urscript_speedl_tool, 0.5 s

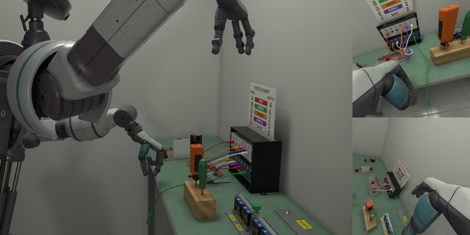R 162 14 1142, 0 100 0, 69 0 73, 119, tips 21 -14 152, 30 130 154, 6 130 155. L -98 521 1478, -5 97 -24, -92 -14 -37, 7, tips 21 -39 154, 23 -78 155, 9 -54 93. Base. Camera 1470, 0 19 98, 100 -2 0

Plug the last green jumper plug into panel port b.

speedl(in_tool([0.000, 0.000, 0.000, 0.00, 0.00, 0.00]), a=5) # right
rq_move(0) # right
set_thumb([0.000, 0.000, 0.000]) # right
set_index([0.000, 0.000, 0.000]) # right
set_middle([0.000, 0.000, 0.000]) # right
speedl(in_tool([-0.044, 0.037, 0.138, 0.06, 0.41, -0.55]), a=5) # left
rq_move(239) # left
set_thumb([0.000, 0.000, 0.000]) # left
set_index([0.000, 0.000, 0.000]) # left
set_middle([0.000, 0.000, 0.000]) # left
set_base([0.000, 0.000, 0.000])
